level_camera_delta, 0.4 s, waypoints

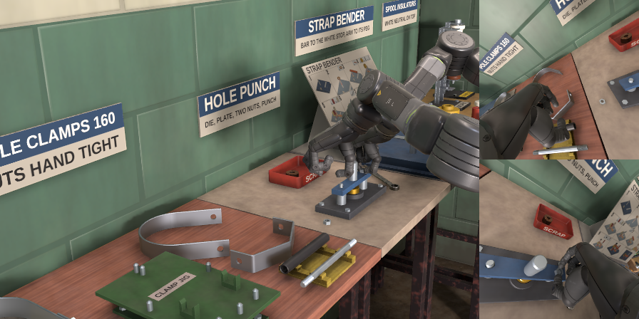R 300 548 1439, -1 100 -1, -51 0 86, 4, tips 18 33 106, 18 60 108, 6 43 66, -10 40 59, -21 40 54. L 171 453 1168, 0 100 0, 92 0 -39, 14, tips 18 -26 106, 17 -67 107, 6 -44 75, -10 -40 66, -21 -39 60. Base. Camera 606, -1 33 95, 100 4 0

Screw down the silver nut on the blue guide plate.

R500500496500590499496t500502499i501498499m500500498r500501498l500501498 L499500500t500500499i500500500m500500500r500500500l500500500 B500500500
